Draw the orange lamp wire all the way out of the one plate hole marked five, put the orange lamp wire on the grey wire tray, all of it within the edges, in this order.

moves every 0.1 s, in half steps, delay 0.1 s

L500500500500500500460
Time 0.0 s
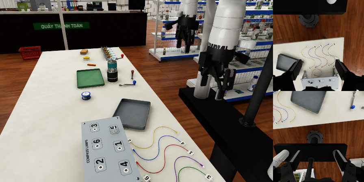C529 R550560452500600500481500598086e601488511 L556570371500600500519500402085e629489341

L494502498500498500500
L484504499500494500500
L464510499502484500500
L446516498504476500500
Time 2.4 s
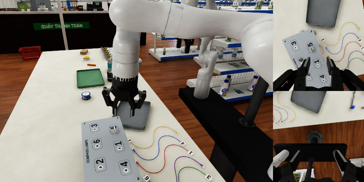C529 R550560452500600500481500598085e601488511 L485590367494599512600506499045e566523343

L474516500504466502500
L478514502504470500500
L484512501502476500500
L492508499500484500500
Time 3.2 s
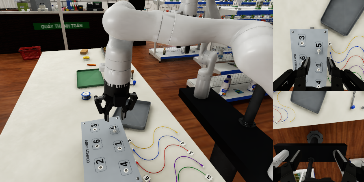C529 R550560452500600500481500598085e601488511 L478594367490599513595505530045e563527345

hold
hold
L500506502
L498516504
L498530506
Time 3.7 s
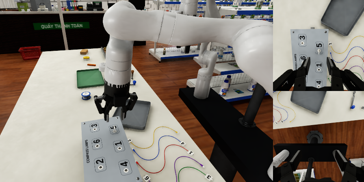C529 R550560452500600500481500598085e601488511 L478594367490599513595506530045e563527345

L496540506
L496542506
L496540506
L498532504
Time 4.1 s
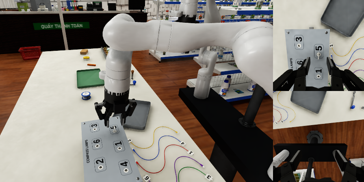C529 R550560452500600500481500598085e601488511 L478602369490599513595505530045e563528344

L498522502
L498508500
hold
L500500500500502500460
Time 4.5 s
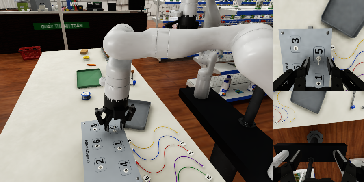C529 R550560452500600500481500598085e601488511 L477607369490599513595506530045e562528344

L500500500500502500460
L500500500500500500460
hold
hold
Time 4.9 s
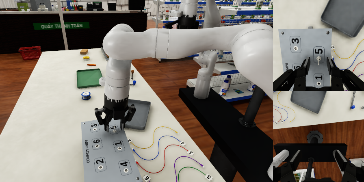C529 R550560452500600500481500598085e601488511 L477607369490599513596506529045e562528344

L500500500500500500462
hold
hold
hold
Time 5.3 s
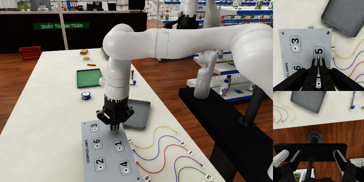C529 R550560452500600500481500598085e601488511 L477607369490599513596506529002e562528344

hold
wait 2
L500492500
L502480500500500504500
L504460502501500508500
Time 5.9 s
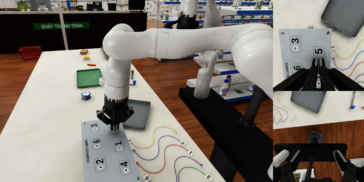C529 R550560452500600500481500598085e601488511 L477607369490599513596505529001e562528344

L506446500501500510500
L506432500501500512500e537460489
L508426501501500514500e543458489
L508420501501500516500
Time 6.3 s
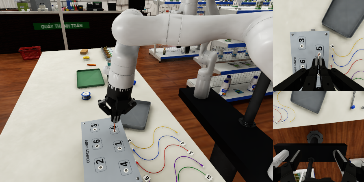C529 R550560452500600500481500598085e601488511 L478596369483598514595513529001e569521342

L508420499501500516500
L508420499499500514500
L508422499499500514500
L506420502501500516500
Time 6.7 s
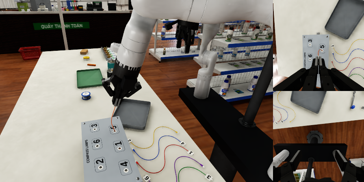C529 R550560452500600500481500598085e601488511 L480578369471595514593524529001e579511342

L506422500501500516500
L508422501501502516500
L508422499499500516500
L506426500499500514500
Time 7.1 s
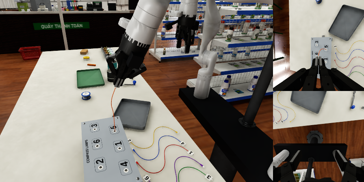C529 R550560452500600500481500598085e601488511 L482560370460591514589535529001e589504342

L506434502501500512500
L506440498501500512500
L506442500501500512500
L504446502501500512500
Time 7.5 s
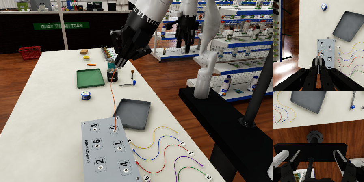C529 R550560452500600500481500598085e601488511 L483545369451586514585544529001e596500343

L504446500501500510500
L504444500501500510500
L504452502499500510500
L504464502499500508500
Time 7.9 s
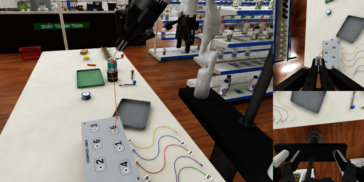C529 R550560452500600500481500598085e601488511 L484532369444582514581551529001e600498344

L502474500500500506500
hold
hold
L500500500
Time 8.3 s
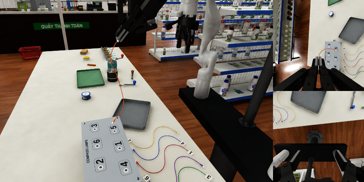C529 R550560452500600500481500598085e601488511 L485527369440579514579554529001e603496345

hold
hold
hold
hold
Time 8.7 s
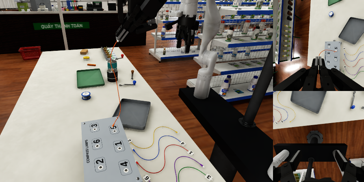C529 R550560452500600500481500598085e601488511 L485527369440579514579554529001e603496344

hold
hold
hold
hold
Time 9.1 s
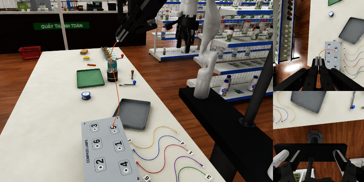C529 R550560452500600500481500598085e601488511 L485527369440579514579554529001e603496344

hold
hold
hold
hold
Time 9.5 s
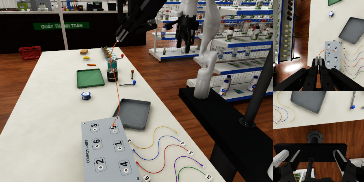C529 R550560452500600500481500598085e601488511 L485527369440579514579554529001e603496344

hold
L500500506
L503502512
L503502520
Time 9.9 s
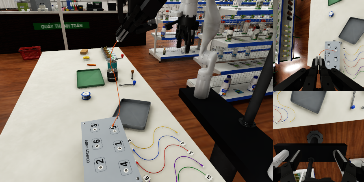C529 R550560452500600500481500598085e601488511 L485527369440579514579554529001e603496345

L504502526
L505506536
L505510542
L507514546
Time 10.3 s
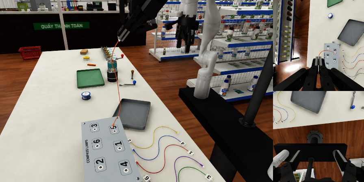C529 R550560452500600500481500598085e601488511 L486528375440579514579554529001e603496347

L507516546
L507522546
L505526546
L505530546
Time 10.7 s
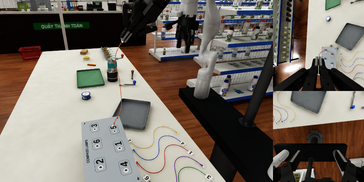C529 R550560452500600500481500598085e601488511 L487532386441579514579554529001e605495350

L508532548
L507536546
L507536546
L505536546
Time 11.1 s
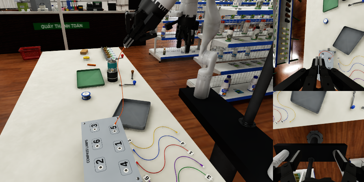C529 R550560452500600500481500598085e601488511 L488539396440579514579554529001e606494353

L505530544e495502508
L507522538
L506516530
L502508522
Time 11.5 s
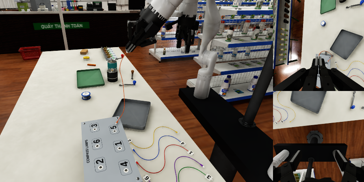C529 R550560452500600500481500598085e601488511 L490546405441579514579554529001e605494356

L501504514
hold
hold
hold
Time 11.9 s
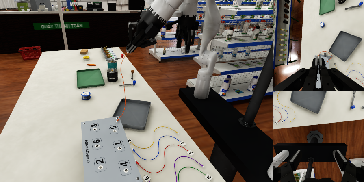C529 R550560452500600500481500598085e601488511 L490547409440579514579554529001e604494357

hold
hold
hold
hold
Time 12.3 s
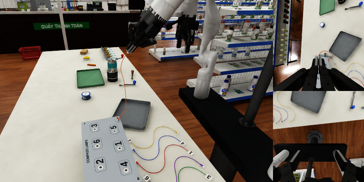C529 R550560452500600500481500598085e601488511 L490547409440579514579554529001e605494357

hold
hold
hold
hold
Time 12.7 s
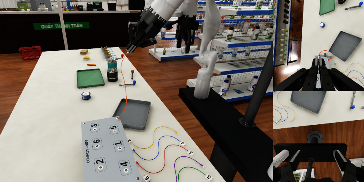C529 R550560452500600500481500598085e601488511 L490547409440579514579554529001e605494357

hold
L500496502
L500490502
L500480500
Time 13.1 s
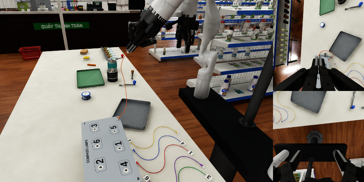C529 R550560452500600500481500598085e601488511 L490546409440579514579554529001e605494357

L500472500
L500466500
L500462500
L500462498
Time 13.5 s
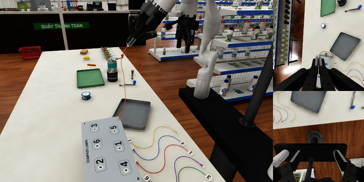C529 R550560452500600500481500598085e601488511 L490539409440579514579554529001e604495358

L500468500
L498480502
L498490500
L500496498
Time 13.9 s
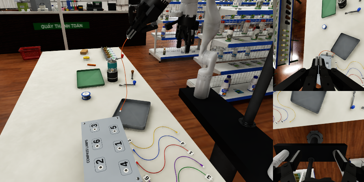C529 R550560452500600500481500598085e601488511 L490533409440579514579554529001e602495359

L500498500
hold
hold
hold
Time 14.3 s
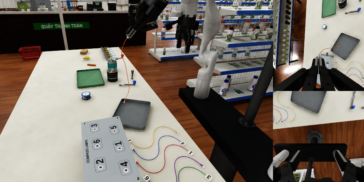C529 R550560452500600500481500598085e601488511 L490533409440579514579554529001e602496359

hold
hold
hold
hold
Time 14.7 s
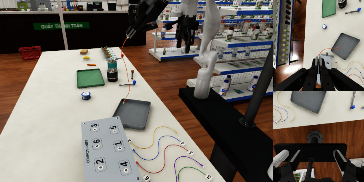C529 R550560452500600500481500598085e601488511 L490533409440579514579554529001e602496359

hold
hold
hold
hold
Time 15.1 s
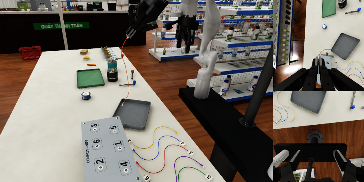C529 R550560452500600500481500598085e601488511 L490533409440579514579554529001e602496359

hold
hold
hold
hold
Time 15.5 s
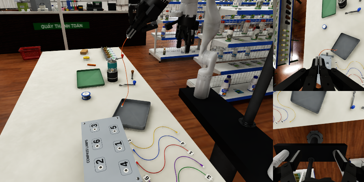C529 R550560452500600500481500598085e601488511 L490533409440579514579554529001e602496359

hold
hold
hold
hold
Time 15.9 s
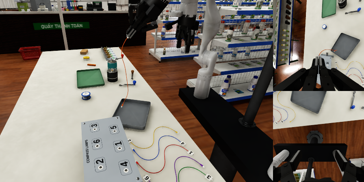C529 R550560452500600500481500598085e601488511 L490533409440579514579554529001e602496359

hold
hold
hold
hold
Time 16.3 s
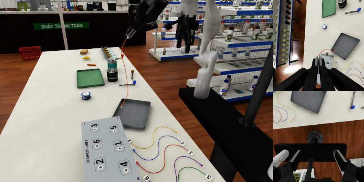C529 R550560452500600500481500598085e601488511 L490533409440579514579554529001e602496359

hold
hold
hold
L500508500500500498500
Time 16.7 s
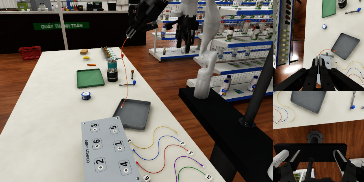C529 R550560452500600500481500598085e601488511 L490533409440579514579554529001e602496359

L498520502500500496500
L496540504500500494500
L498556506499500492500
L501570508499500490500
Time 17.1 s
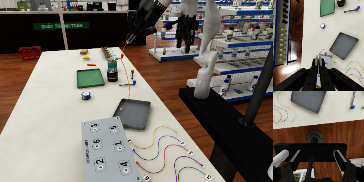C529 R550560452500600500481500598085e601488511 L490539410443581514581551529001e600496359

L501580510501500490500
L501586510501500490500
L503584508501500490500
L507582508501500488500
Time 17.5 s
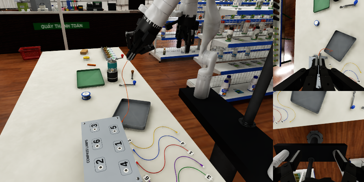C529 R550560452500600500481500598085e601488511 L490557412450585514585545529001e597498359

L506586506499500484500
L507588510499500482500
L505582516501500482500
L504580522501500480500
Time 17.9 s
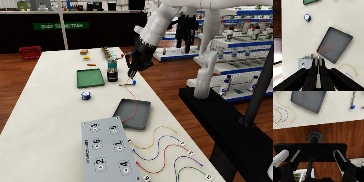C529 R550560452500600500481500598085e601488511 L491576414461591514589534529001e590502360

L498580526501500480500
L494580533501500482500
L492578533501500482500
L490576533501500482500e438558523
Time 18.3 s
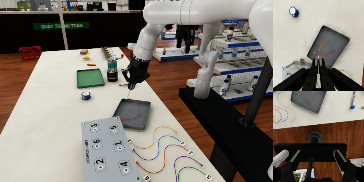C529 R550560452500600500481500598085e601488511 L491594420475596515593520529001e578510364

L488574529501500484500
L490570525499502486500
L490566523499502486500
L490558521501500488500
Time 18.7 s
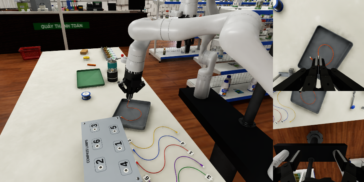C529 R550560452500600500481500598085e601488511 L489610426487598515595508529001e565523369

L491552517501498488500
L493538511499500492500
L494524506500500494500
L498508504
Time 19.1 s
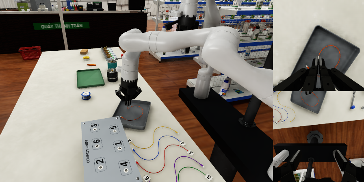C529 R550560452500600500481500598085e601488511 L487620429495599515596501529001e557535375

hold
hold
hold
hold
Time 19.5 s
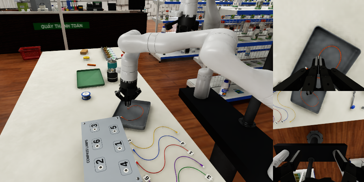C529 R550560452500600500481500598085e601488511 L487621430496599515596500529001e556536376

hold
L500500500500500500540
L500500500500500500540
L500500500500500500540
L500500500500500500540
L500500500500500500540
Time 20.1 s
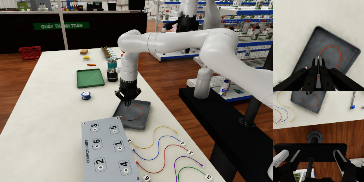C529 R550560452500600500481500598085e601488511 L487621429496599515596500529006e556536375

L500500500500500500540
L500500500500500500533
hold
hold
